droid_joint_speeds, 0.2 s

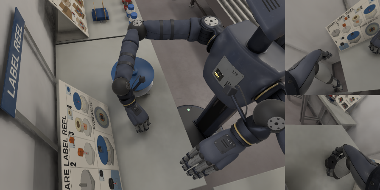R joints 86 30 -92 86 119 -65 -60, 508 -35 20, 0 0 -100, -30 95 0, 43, tips 15 18 124, 21 75 125, 4 75 125, -13 72 122, -27 73 109. L joints 122 60 -83 120 89 -93 59, 456 231 284, 0 0 -100, -100 0 0, 96, tips 15 12 123, 21 -106 124, 4 -106 125, -13 -107 122, -28 -104 102. Torso joints 640. Base. Camera 702 268 833, -28 -45 -85, -89 45 6

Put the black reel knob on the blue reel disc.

[0.00, 0.00, 0.00, 0.00, 0.00, 0.00, 0.00, 0.75, 0.019, 0.142, -0.054, -0.005, -0.072, -0.016, 0.000, -0.034, -0.005, 0.000, 0.000, 0.000, 0.000, 0.000, 0.000, 0.00, 0.00, 0.00, 0.00, 0.00, 0.00, 0.00, 0.00, 0.000, 0.000, 0.000, 0.000, 0.000, 0.000, 0.000, 0.000, 0.000, 0.000, 0.000, 0.000, 0.000, 0.000, 0.000, 0.000, 0.000, 0.000, 0.00]
